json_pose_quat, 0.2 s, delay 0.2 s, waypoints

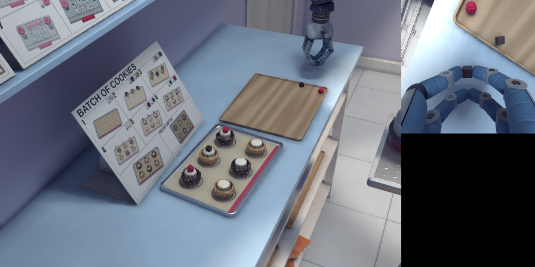R 683 -252 939, 0 0 -100, 83 55 0, 10, tips 18 -14 146, 18 12 146, -18 6 146, -18 -7 146. Camera 328 1240 1743, 39 -69 -60, -88 -46 -5
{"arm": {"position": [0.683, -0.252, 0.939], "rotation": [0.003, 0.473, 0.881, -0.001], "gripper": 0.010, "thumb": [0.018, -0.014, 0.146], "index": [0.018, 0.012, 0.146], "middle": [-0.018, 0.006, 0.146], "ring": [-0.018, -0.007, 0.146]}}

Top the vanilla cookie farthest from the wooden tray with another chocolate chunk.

{"arm": {"position": [0.695, -0.166, 0.989], "rotation": [0.002, 0.418, 0.908, 0.001], "gripper": 0.000, "thumb": [0.018, -0.009, 0.144], "index": [0.018, 0.006, 0.144], "middle": [-0.018, 0.001, 0.143], "ring": [-0.018, -0.002, 0.143]}}
